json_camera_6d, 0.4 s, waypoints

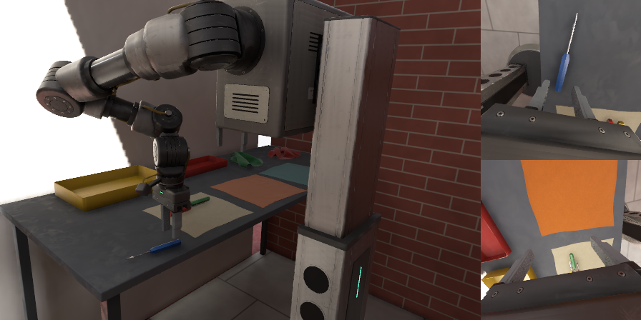R -35 -54 1274, -5 97 25, 76 20 -62, 110. L -179 180 868, -4 97 25, -65 -22 73, 43. Base. Camera 448, 4 -97 -25
{"right": {"position": [-0.035, -0.054, 1.274], "rotation": [0.644, -0.162, 0.747, 0.763, 0.195, -0.616], "gripper": 0.110}, "left": {"position": [-0.179, 0.180, 0.868], "rotation": [-0.759, 0.133, -0.637, -0.649, -0.219, 0.728], "gripper": 0.043}, "base": [0.000, 0.000, 0.000]}

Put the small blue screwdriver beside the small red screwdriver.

{"right": {"position": [-0.035, -0.054, 1.274], "rotation": [0.644, -0.162, 0.747, 0.763, 0.195, -0.616], "gripper": 0.110}, "left": {"position": [-0.178, 0.216, 0.879], "rotation": [-0.759, 0.133, -0.638, -0.650, -0.219, 0.728], "gripper": 0.043}, "base": [0.000, 0.000, 0.000]}
